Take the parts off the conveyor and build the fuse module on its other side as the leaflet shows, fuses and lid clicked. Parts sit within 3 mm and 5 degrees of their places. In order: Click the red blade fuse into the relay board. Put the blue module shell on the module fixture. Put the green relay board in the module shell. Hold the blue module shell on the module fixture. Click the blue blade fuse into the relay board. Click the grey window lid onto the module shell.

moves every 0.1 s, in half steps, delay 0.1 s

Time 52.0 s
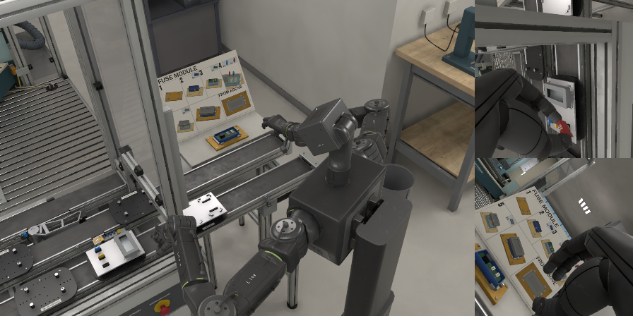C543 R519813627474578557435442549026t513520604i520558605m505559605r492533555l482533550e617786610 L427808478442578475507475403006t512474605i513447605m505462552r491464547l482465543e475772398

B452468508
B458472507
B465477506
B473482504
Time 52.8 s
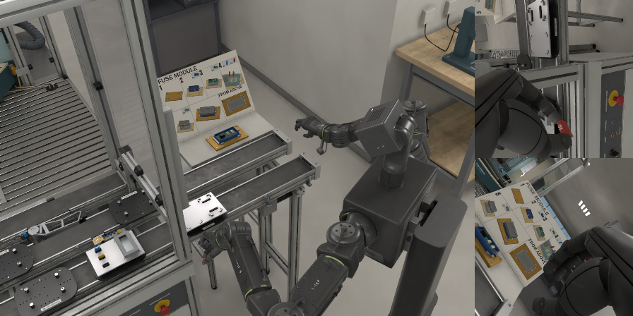C543 R548812623472577557434441547026t513520604i520558605m505559605r492533555l482533550e648786609 L460807471442577474510475404006t512474605i513447605m505462552r491464547l482465543e513772392

B513480489
B519471485
B524463480
B527456476
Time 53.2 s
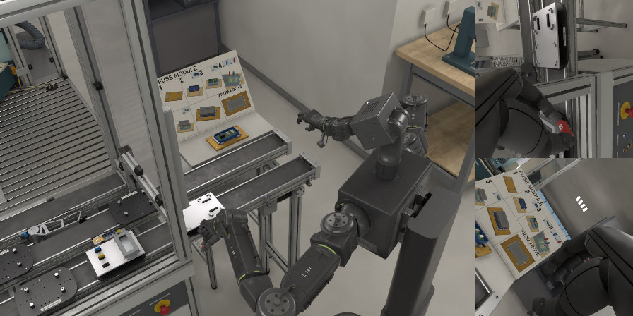C543 R553812636474577558435442549026t513520604i520558605m505559605r492533555l482533550e652786617 L459808487442578476506475403007t513474605i513447605m505462552r491464547l482465543e511772404

B530450474
B533446472
B535444470
B535444470
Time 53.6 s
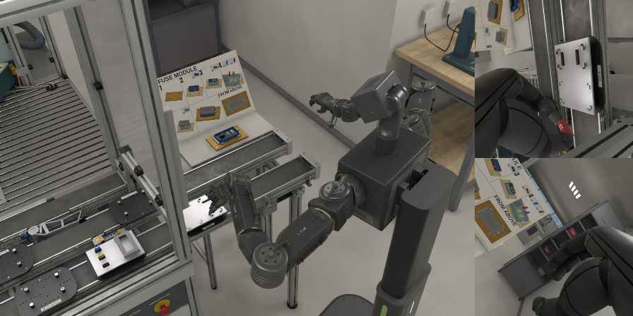C543 R569813667479577560440442555026t513520604i520558605m505559605r492533555l482533550e666786637 L464808526440578481498475403006t514474605i513447605m505462552r491464547l482465543e508772436

Lt500487496 B534445471
B532447472
B530451474
B527457477
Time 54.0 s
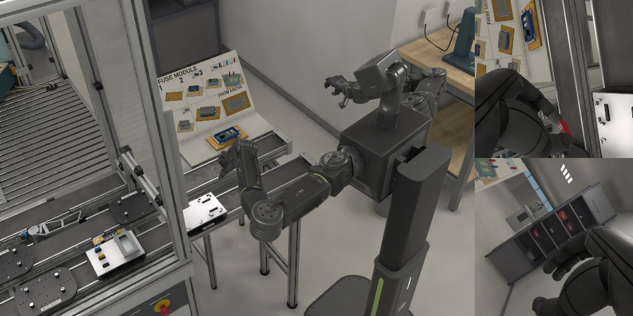C543 R589813697484578561445442560026t513520604i520558605m505559605r492533555l482533550e683786659 L472808566439578486490475404006t513474605i513447605m505462552r491464547l482465543e508772473

B522465481
B517473485
B512481490
B507490495
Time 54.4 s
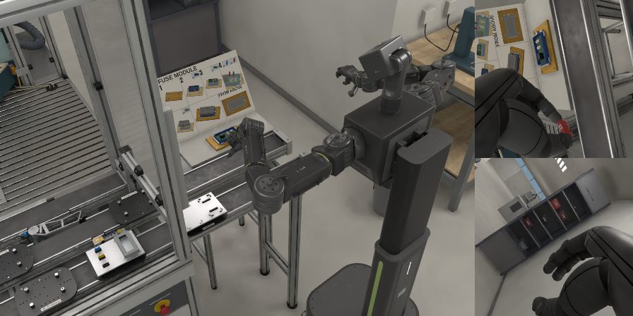C543 R603813715488578562448442563026t513520604i520558605m505559605r492533555l482533550e695786673 L479808591438578489485474405006t512474605i513447605m505462552r491464547l482465543e509772498

hold
hold
hold
hold
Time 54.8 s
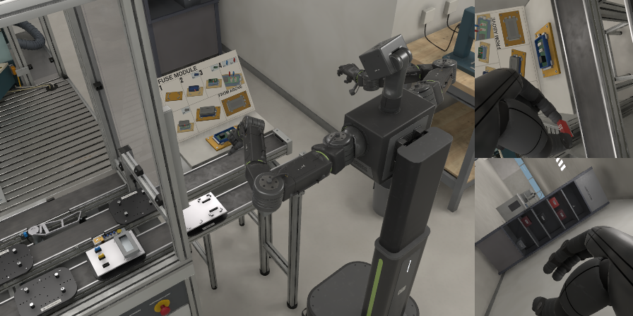C543 R603813716488577562448442563026t513520604i520558605m505559605r492533555l482533550e697786676 L479808592438578490484475404006t512474605i513447605m505462552r491464547l482465543e510772502

hold
hold
hold
hold
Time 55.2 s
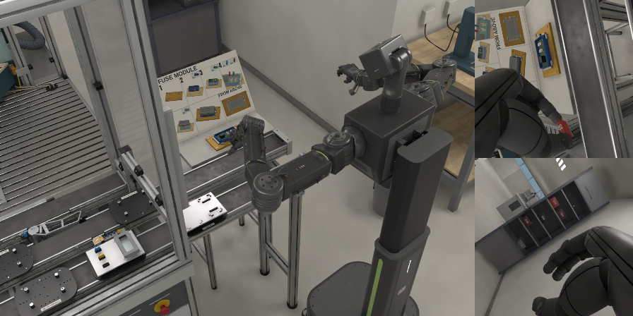C543 R603813716488578562448442563026t513520604i520558605m505559605r492534555l482533550e697786676 L479808593438578490484475405006t512474605i513447605m505462552r491464547l482465543e509772502

L501500499
L500504514503496497500
L499510535504490493500
L496520565508482489500
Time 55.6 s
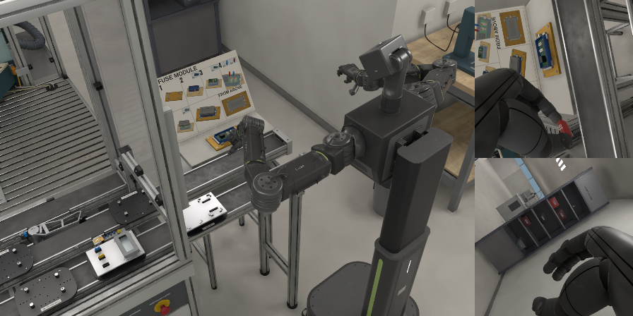C543 R603813716488577562448442563026t513520604i520558605m505559605r492533555l482533550e697786675 L479808593439578490485476404006t512474605i513447605m505462552r491464547l482465543e509772502

L495528592512474484500
L492536612515468481500
L491538622518466478500
L491540627519464477500
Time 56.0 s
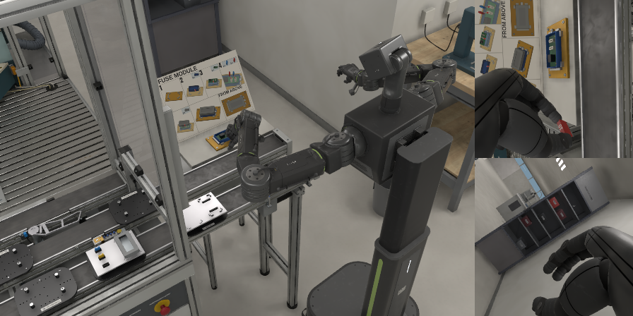C543 R603813716488578562448442563026t513520604i520558605m505559605r492534555l482533550e697786676 L477814608448584486498482402006t512474605i513447605m505462552r491464547l482465543e501775515

L492540629519464477500
L492542629519464477500
L492542629518464478500e484530626
L491542627518462478500
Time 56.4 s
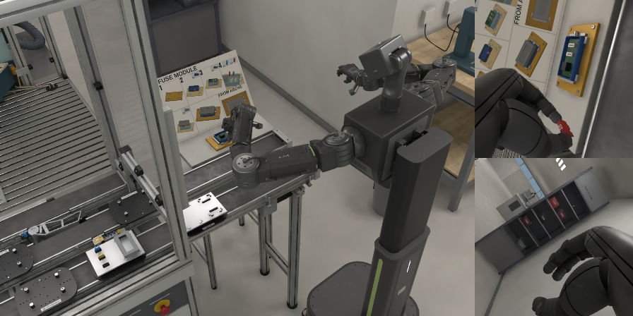C543 R603813716488578562448442563026t513520604i520558605m505559605r492533555l482533550e697786675 L476821630464592486516491402006t512474605i513447605m505462552r491464547l482465543e494781536

L491542627518462478500
L491542627519462477500
L491542627521464478500
L491544625521464478500
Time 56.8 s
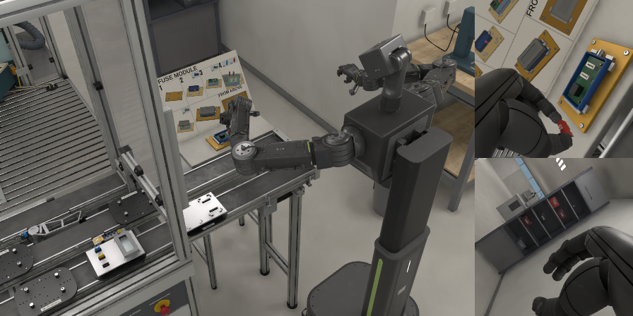C543 R603813716488578562448442563026t513520604i520558605m505559605r492533555l482533550e697786675 L475828652480597488536496407006t512474605i513447605m505462552r491464547l482465543e494786557

L489550618518466481500
L488558596514474486500
L487566574511482491500
L490560545
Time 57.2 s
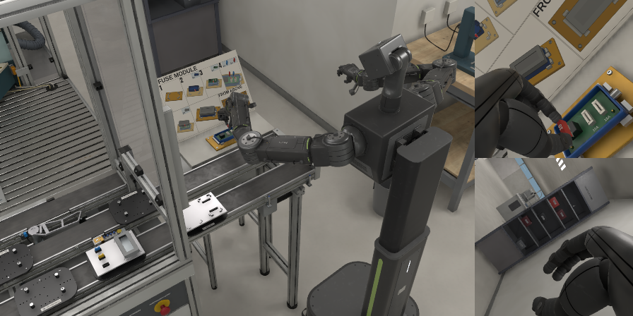C543 R603813716488578562449442563026t513520604i520558605m505559605r492534555l482533550e697786675 L473837671493600494552499415006t512474605i513447605m505462552r491464547l482465543e500791576

L491548524
L493528510
hold
hold
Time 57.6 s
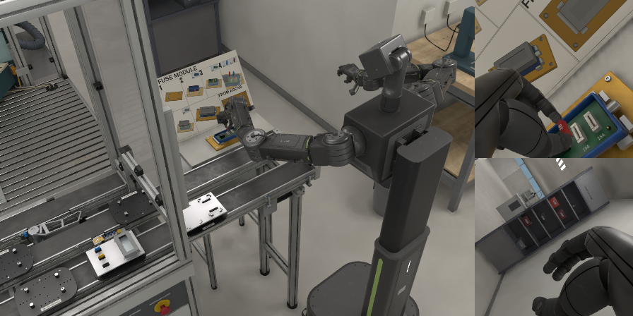C543 R603813716488578562449442563026t513520604i520558605m505559605r492534555l482533550e697786675 L472845676494600496554500416006t512474605i513447605m505462552r491464547l482465543e504795584

hold
hold
L500508497
L501516496
L501520496
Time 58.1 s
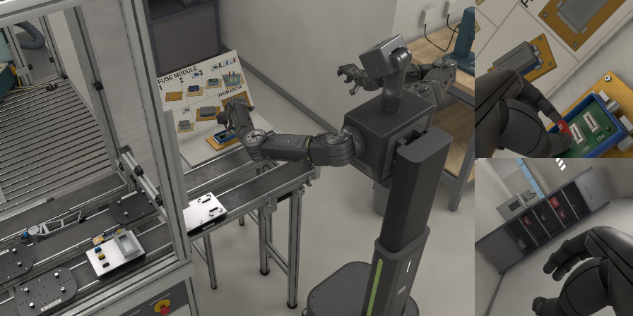C543 R603813716488578562449442563026t513520604i520558605m505559605r492533555l482533550e697786675 L472845676493600496554501416006t512474605i513447605m505462552r491464547l482465543e505796584

L501516496
L500510497
hold
hold
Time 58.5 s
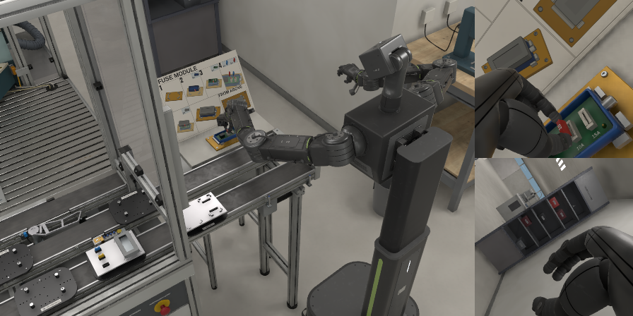C543 R604813716488577562449442563026t513520604i520558605m505559605r492534555l482533550e697786675 L472848676493600497554501416006t512474605i513447605m505462552r491464547l482465543e505797584

L501504499500502500500
hold
hold
hold
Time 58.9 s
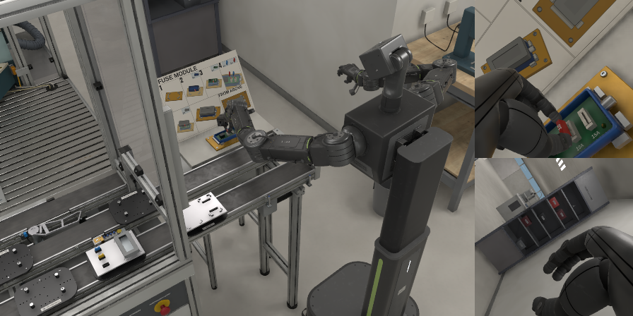C543 R604813716488578562449442563026t513520604i520558605m505559605r492534555l482533550e697786675 L472848676493600497554501416006t512474605i513447605m505462552r491464547l482465543e505797584

L500508494504500501500t503478491i504522491m500500501r500500501e496500496
L500512494507500504500t505467483i507532482
L501514493509500506500t505466481i507534480
L500514494507500504500t505466481i507535479r500499499
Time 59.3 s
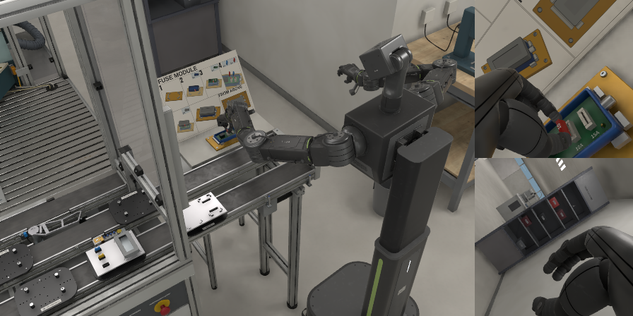C543 R604813716488578562449442563026t513520604i520558605m505559605r492533555l482533550e697786675 L472848676492600498554503416005t512472604i513447605m505462553r491464548l482465543e505797583

L500514494
Lt505467482
hold
L500510497500500500500
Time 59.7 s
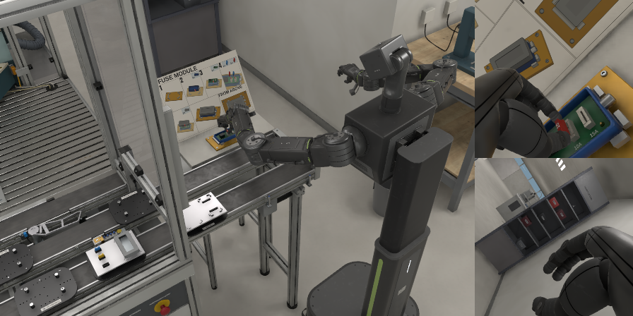C543 R604813716488577562449442563026t513520604i520558605m505559605r492533555l482533550e697786675 L472849675490600502554507416004t512472604i513447605m505462553r491464547l482465543e504798582

hold
hold
L500512497501502501500
L500514497503502503500
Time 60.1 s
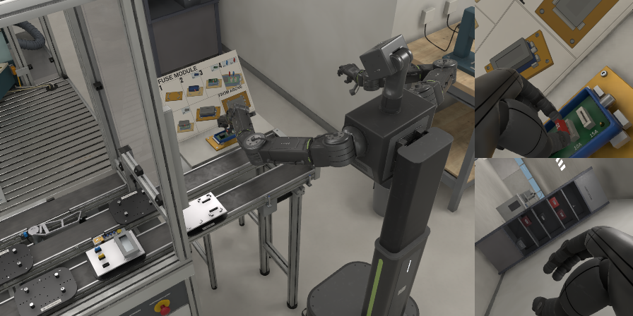C543 R604813716488577562449442563026t513520604i520558605m505559605r492534555l482533550e697786675 L472849675490599502554507416004t512472604i513447605m505462553r491464547l482465543e504798581

L500518497506502503500
L499520496506500503500
L499520496
hold
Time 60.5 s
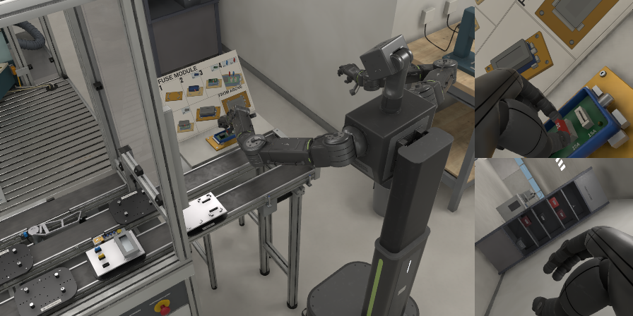C543 R604813716488577562449442563026t513520604i520558605m505559605r492533555l482533550e697786675 L472850675488599505553511416004t512472604i513447605m505462553r491464547l482465543e504799580

hold
hold
L499506496
L499500496
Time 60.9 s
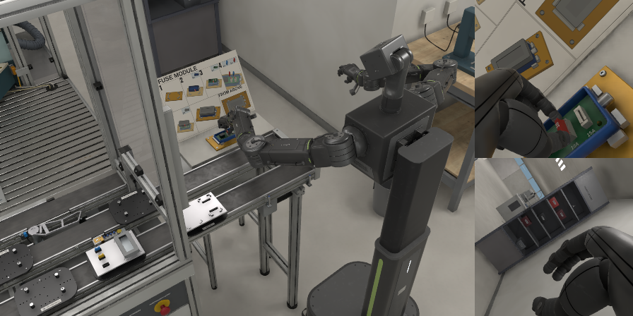C543 R604813716488577562449442563026t513520604i520558605m505559605r492533555l482533550e697786675 L472850675488599506553512416004t512471604i513447605m505462553r491464547l482465543e504799580

L497498497
Lt504474488i505528486
L500500497t501491497i501510497
Lt499500500i500499500
Lt500501500i500499500
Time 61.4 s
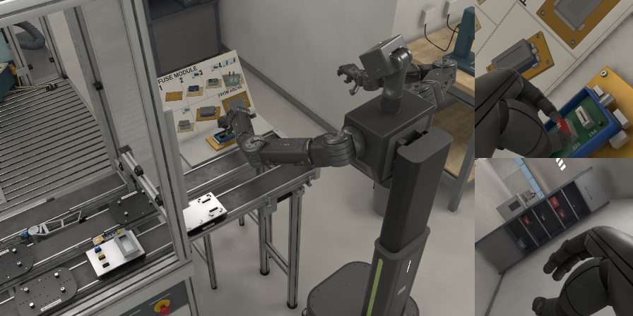C543 R603813716488578562449442563026t513520604i520558605m505559605r492533555l482533550e697786675 L472850675488599505553511416005t512472604i513447605m505462553r491464547l482465543e503799580

Lt500501500i500498500
Lt500502500i500498500
Lt500506500i500495500m500500501r500501501l500500501
Lt500507500i500496500m500501504r500500503l500501503
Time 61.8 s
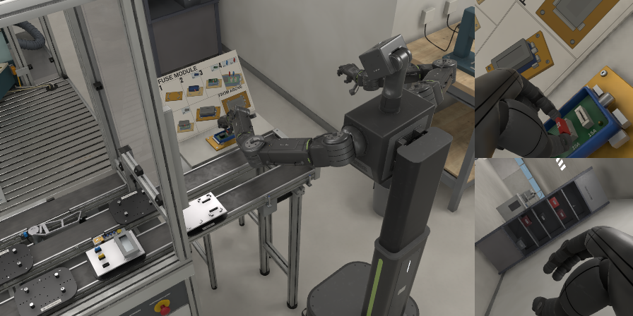C543 R603813716488578562449442563026t513520604i520558605m505559605r492533555l482533550e697786675 L472850675488599505553511416009t512475604i513444606m505462553r491464547l482465543e503799579

Lt501504500i500499500m500500505r500501504
Lm500500505r500503504l501502504
L500496497m500500505r500502504l501501503
L500482497m500500502r500501504l500500502
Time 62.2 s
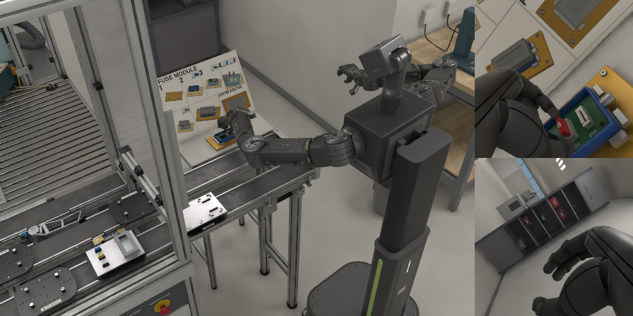C543 R603813716488578562449442563026t513520604i520558605m505559605r492533555l482533550e697786675 L472850675488599505553511416016t513480604i513441606m505463558r491465551l482466546e503799579

L501462496m500500502l500500501
L504434496500502500500l500500501
L510414490501504501500r500500501
L526418470504514507500m500500501l501500501
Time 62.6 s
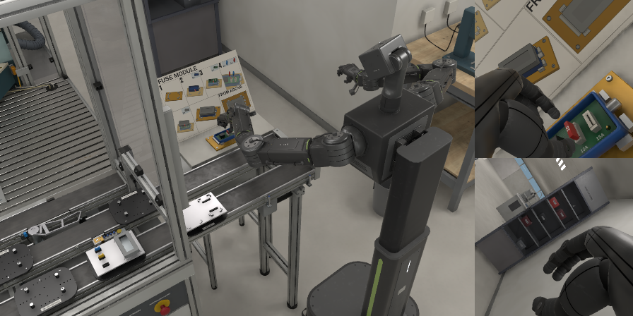C543 R603813716488578562448442563026t513520604i520558605m505559605r492534555l482533550e697786675 L472845675488599506553511416015t513480604i513441606m505463561r491466555l482467549e502797578

L549434450510526513500e469480420
L564454431512536517500e468486397
L572468422514540517500
L576476421514542517500
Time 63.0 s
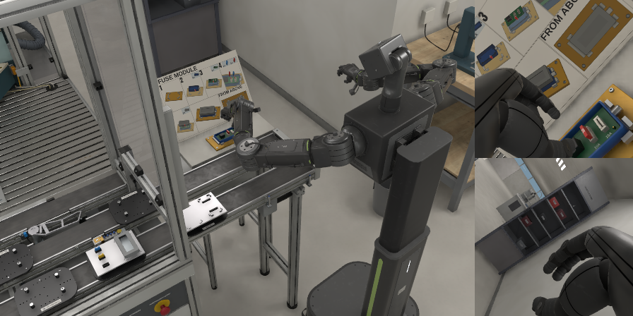C543 R603813716488578562449442563026t513520604i520558605m505559605r492534555l482533550e697786675 L478833669483598512542518411015t513480604i513441606m505463562r491466555l482467550e497793567

L578478422514542517500
L578478422514542517500
L578478422513542518500
L576478421513542518500
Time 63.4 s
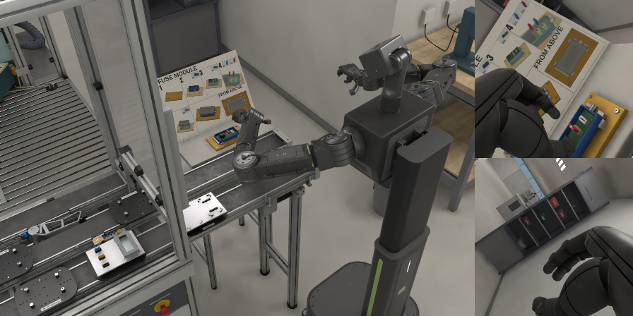C543 R603813716488578562448442563026t513520604i520558605m505559605r492534555l482533550e697786675 L489829657476594525518529406015t513480604i513441606m505463562r491466555l482467550e495792549

L575478422513542515500
L575478422513542515500
L575478422514542517500
L575480422513542518500
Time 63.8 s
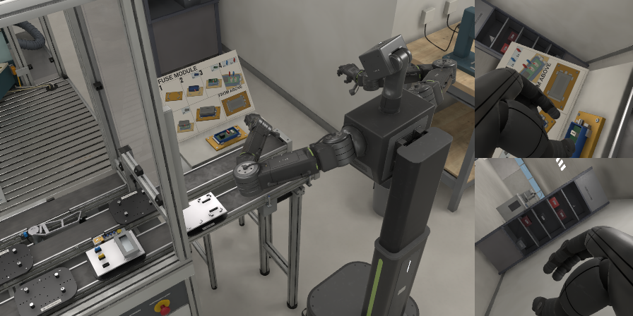C543 R603813716488578562448442563026t513520604i520558605m505559605r492534555l482533550e697786675 L501825645474589538492537407015t513480604i513441606m505463562r491466555l482467550e496789533

L575480422513542518500
L571482427513540515500
L564482434512536514500
L551486450510528510500
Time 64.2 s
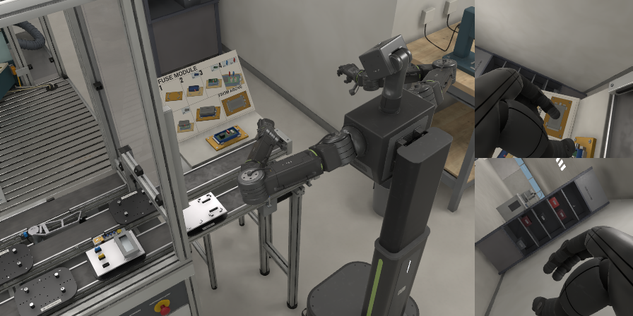C543 R603813716488578562448442563026t513520604i520558605m505559605r492533555l482533550e697786675 L513821633475583550468542415015t513480604i513441606m505463562r491466555l482467550e500783519

L536490465507520507500
L522496480504512504500
hold
hold
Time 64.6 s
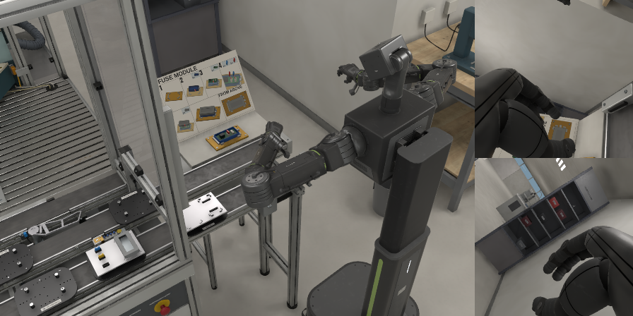C543 R603813716488577562448442563026t513520604i520558605m505559605r492534555l482533550e697786675 L520819626478579557455544422015t513480604i513441606m505463562r491466555l482467550e503779512

hold
hold
B499501500
B498503498
B495507496
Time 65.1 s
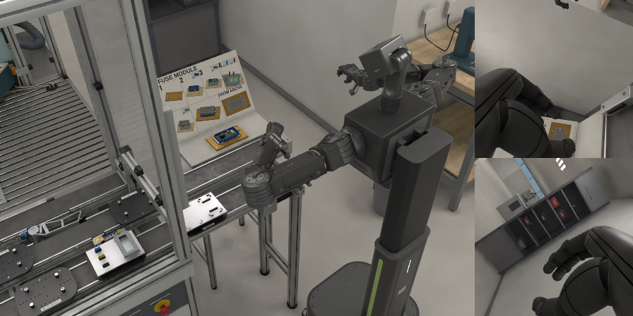C543 R603813716488578562448442563026t513520604i520558605m505559605r492533555l482533550e697786675 L520819626478579558454544423015t513480604i513441606m505463562r491466555l482467550e503779512

B492511494
B489515493
B486518491
B484521489
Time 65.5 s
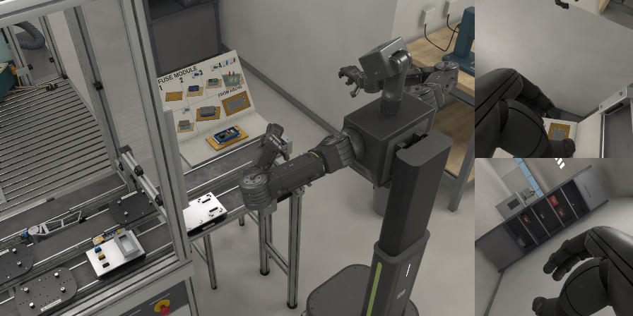C543 R604813711489578562450442564026t513520604i520558605m505559605r492534555l482533550e697786669 L520819623479579558452543424015t513480604i513441606m505463562r491466555l482467550e500779508

B481525487
B479529486
B477532484
B474535482
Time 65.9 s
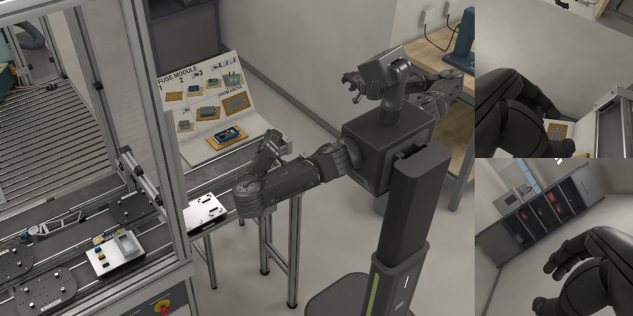C543 R606813699491578562452442566026t513520604i520558605m505559605r492533555l482533550e697786653 L518819614481579559450543425015t513480604i513441606m505463562r491466555l482467550e494779500

B472538481
B470540480
B468543478
B466546476
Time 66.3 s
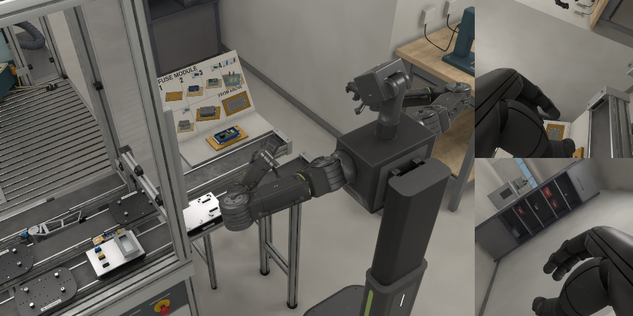C543 R607813680495578563456442568026t513520604i520558605m505559605r492533555l482533550e696786629 L515819600485579560445544428015t513480604i513441606m505463562r491466555l482467550e485779488

B465549475
B464551475
B462552474
B460554473
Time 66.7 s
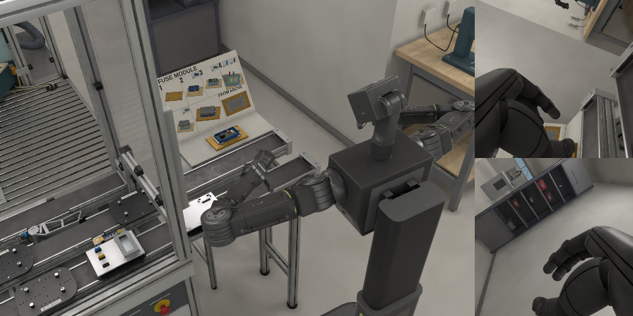C543 R608813656500578563461442571026t513520604i520558605m505559605r492534555l482533550e692786599 L510819583489579561440544433015t513480604i513441606m505463562r491466555l482467550e471779474

B459556472
B459558471
B458558470
B457559470
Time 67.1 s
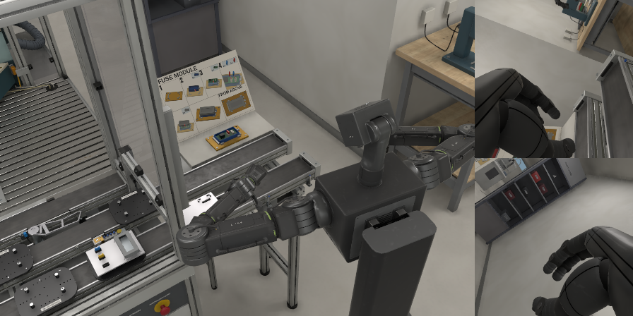C543 R606813628505577563467442574026t513520604i520558605m505559605r492533555l482533550e685786564 L502819564494579561435544438015t513480604i513441606m505463562r491466555l482467550e454779459

B457560470
B457561470
B457561470
B457560469
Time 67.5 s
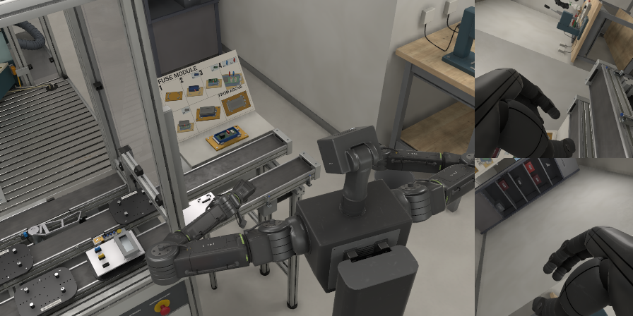C543 R601813599511578562474442577026t513520604i520558605m505559605r492534555l482533550e674786527 L492819544500579562429544444015t513480604i513441606m505463562r491466555l482467550e434779444

B457560469
B457559470
B457559471
B458558471
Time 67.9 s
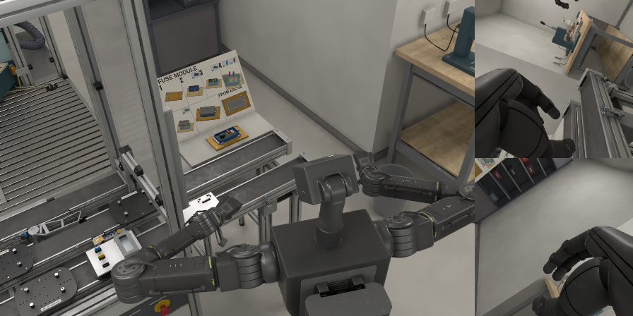C543 R594813570517577561482442579026t513520604i520558605m505559605r492533555l482533550e660786492 L480819526506579561424544451015t513480604i513441606m505463562r491466555l482467550e414779431

B459557471
B460555472
B462553474
B463551475
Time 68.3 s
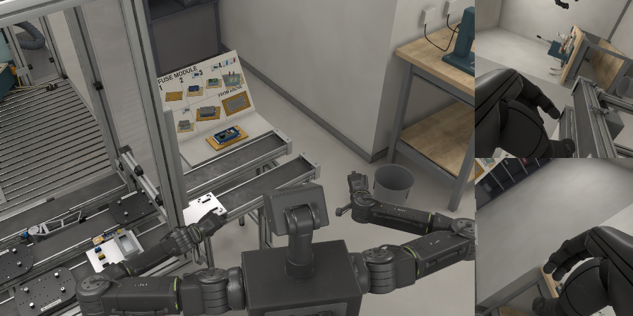C543 R584813542522577559489442580026t513520604i520558605m505559605r492534555l482533550e643786459 L467819509511579561420544458015t513480604i513441606m505463562r491466555l482467550e393779421

B464549475
B466547476
B468545477
B469542479
